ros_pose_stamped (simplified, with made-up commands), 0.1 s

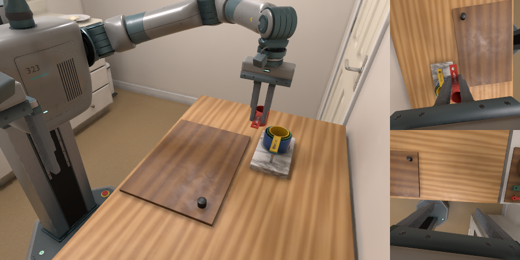R 467 -332 255, 0 0 -100, 0 -100 0, 128. L 699 213 167, -1 -1 -100, -100 -10 1, 21. Camera 841 -433 568, -39 72 -58, 87 48 1
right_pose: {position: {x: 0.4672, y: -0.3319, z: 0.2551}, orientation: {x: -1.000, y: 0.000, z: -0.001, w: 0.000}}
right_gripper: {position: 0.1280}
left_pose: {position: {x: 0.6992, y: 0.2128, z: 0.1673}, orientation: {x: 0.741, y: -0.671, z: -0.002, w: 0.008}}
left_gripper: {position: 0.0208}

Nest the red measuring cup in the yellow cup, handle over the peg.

right_pose: {position: {x: 0.4673, y: -0.3320, z: 0.2551}, orientation: {x: -1.000, y: 0.000, z: -0.001, w: 0.001}}
left_pose: {position: {x: 0.7522, y: 0.2384, z: 0.1543}, orientation: {x: 0.740, y: -0.672, z: 0.000, w: 0.000}}
left_gripper: {position: 0.0000}
